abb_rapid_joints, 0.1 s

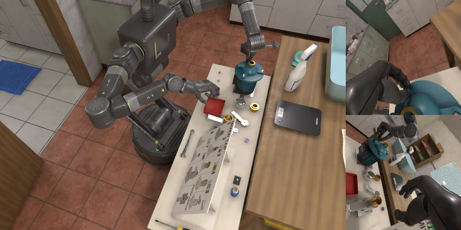R joints 110 70 -99 132 70 -38 11, 436 -155 1064, 46 8 -88, 45 84 31, 35, tips 15 22 124, 23 72 126, 6 72 125, -10 40 66, -21 39 59. L joints 115 31 -123 89 102 -107 166, 464 272 975, 0 0 -100, 45 -89 0, 7, tips 16 -35 125, 24 -55 126, 7 -58 126, -10 -42 58, -22 -41 53. Torso joints 284. Base. Camera 708 -831 1976, -33 46 -82, 85 53 -4
T_ROB_R: MoveAbsJ [110.0,69.8,-98.9,132.4,69.8,-38.3,10.9], vmax, fine, tool0;
T_ROB_R: g_MoveTo 35.3;
T_ROB_R: Set_thumb [15.1,21.7,124.3];
T_ROB_R: Set_index [23.5,72.0,125.9];
T_ROB_R: Set_middle [6.0,71.9,125.3];
T_ROB_R: Set_ring [-9.8,39.9,66.4];
T_ROB_R: Set_little [-20.8,39.0,59.4];
T_ROB_L: MoveAbsJ [115.4,31.2,-122.9,89.5,102.2,-106.6,166.4], vmax, fine, tool0;
T_ROB_L: g_MoveTo 7.3;
T_ROB_L: Set_thumb [15.6,-34.7,125.4];
T_ROB_L: Set_index [24.0,-55.5,125.7];
T_ROB_L: Set_middle [6.7,-58.4,126.4];
T_ROB_L: Set_ring [-9.6,-42.1,58.2];
T_ROB_L: Set_little [-21.6,-40.7,53.0];
Set_torso [283.8];
Set_base [0.0,0.0,0.0];

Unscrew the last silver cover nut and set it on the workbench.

T_ROB_R: MoveAbsJ [109.9,69.8,-98.9,132.4,69.6,-38.2,11.0], vmax, fine, tool0;
T_ROB_R: g_MoveTo 35.7;
T_ROB_R: Set_thumb [15.3,21.1,124.5];
T_ROB_R: Set_middle [6.0,72.0,125.3];
T_ROB_R: Set_ring [-10.7,40.0,66.0];
T_ROB_R: Set_little [-21.1,38.3,59.5];
T_ROB_L: MoveAbsJ [118.9,35.0,-124.0,102.2,89.0,-100.5,148.9], vmax, fine, tool0;
T_ROB_L: g_MoveTo 10.1;
T_ROB_L: Set_thumb [15.6,-33.3,125.3];
T_ROB_L: Set_index [24.0,-58.0,125.6];
T_ROB_L: Set_middle [6.7,-59.7,126.2];
T_ROB_L: Set_ring [-9.7,-41.4,57.9];
T_ROB_L: Set_little [-20.9,-39.9,53.6];
